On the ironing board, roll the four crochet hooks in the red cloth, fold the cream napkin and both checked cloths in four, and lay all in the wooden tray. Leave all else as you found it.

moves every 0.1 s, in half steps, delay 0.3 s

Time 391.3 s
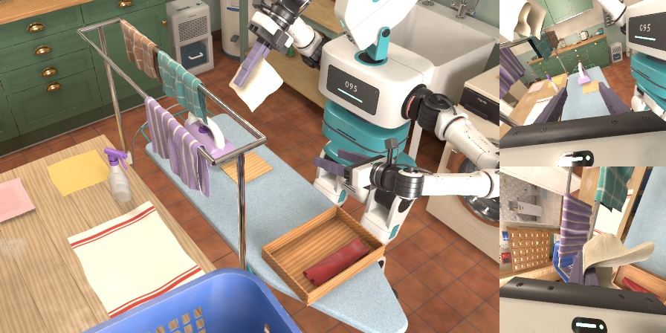C541 R492675531446569453553572545003e514659630 L551727522441530574580517557079e663720490

R519508513485472509500
R517512515485472507500
R517514515485474507500
R517514513485474509500
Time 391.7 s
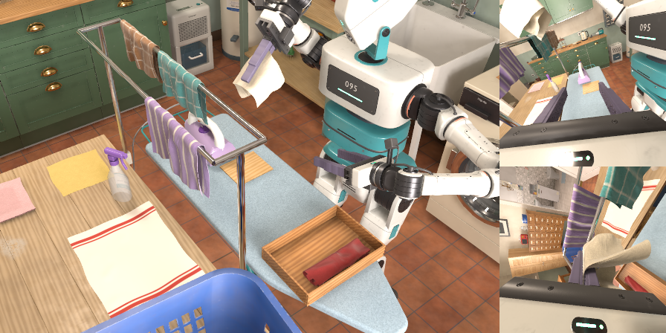C541 R496675534450557435538582543003e506661645 L551727522440531574580517557079e663720490

R517514513487474509500
R517516515485474509500
R517518515485472509500
R519518515485472507500
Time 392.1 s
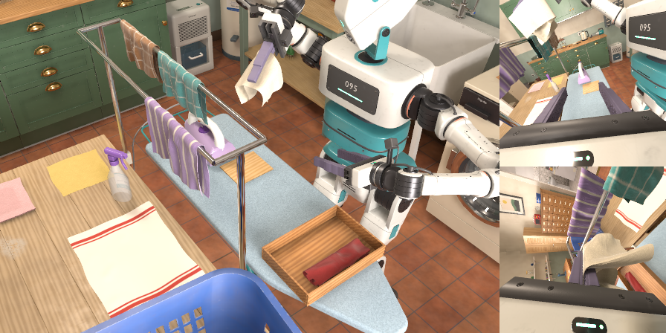C541 R500678538461546420524589539003e498669658 L551727522440531574580517557079e663720490

R521518514486472505500
R521518514486472503500
R521522516488472501500e489550545
R521526516488470499500e493548542
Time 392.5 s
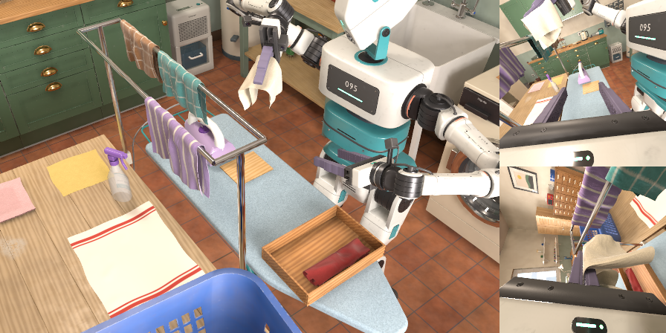C541 R504682541477534409510594532003e491680669 L551727522440531574580517557079e663720490

R521528514488470499500
R521532514488470499500
R523534516488470499500
R523534516486470499500
